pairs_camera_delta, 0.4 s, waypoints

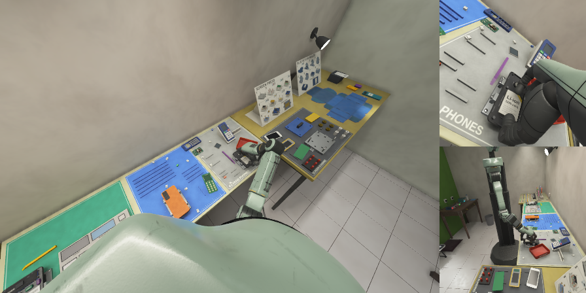R 164 83 917, 0 62 78, -63 -61 48, 29, tips 22 23 130, 22 89 131, 8 54 76, -14 52 68. Base. Head 40 52. Camera 805, 0 -62 -78

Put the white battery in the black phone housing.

position x=+0 y=+2 z=+2 rotation rx=-4.4 ry=-4.7 rz=+3.7 grip=-15 thumb thumb_x=+0 thumb_y=+7 thumb_z=-2 index index_x=+1 index_y=-7 index_z=-2 middle middle_x=+0 middle_y=+0 middle_z=+0 ring ring_x=+0 ring_y=+0 ring_z=+0 | base forward=+0 left=+0 turn_left=+0.0
